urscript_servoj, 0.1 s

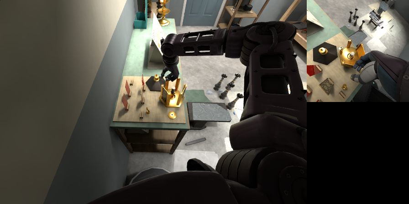R joints 99 46 -117 92 85 -72 149, 537 -221 262, 21 46 -86, -11 -87 -49, 16, tips 13 25 105, 20 53 105, 5 54 105, -8 34 55, -18 33 50. Torso joints 810. Base. Head -18 56. Camera 117 -23 719, 53 -17 -83, -31 -95 0
servoj([1.7359, 0.7995, -2.0349, 1.6141, 1.4885, -1.2634, 2.6075])
rq_move(206)
set_thumb([0.013, 0.025, 0.105])
set_index([0.020, 0.053, 0.105])
set_middle([0.005, 0.054, 0.105])
set_ring([-0.008, 0.034, 0.055])
set_little([-0.018, 0.033, 0.050])
set_torso([0.810])
set_base([0.000, 0.000, 0.0000])
set_head([-0.3131, 0.9793])

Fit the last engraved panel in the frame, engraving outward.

servoj([1.7370, 0.7977, -2.0350, 1.6169, 1.4876, -1.2655, 2.6124])
set_little([-0.017, 0.033, 0.051])
set_base([0.007, -0.013, 0.0808])
set_head([-0.3106, 0.9790])
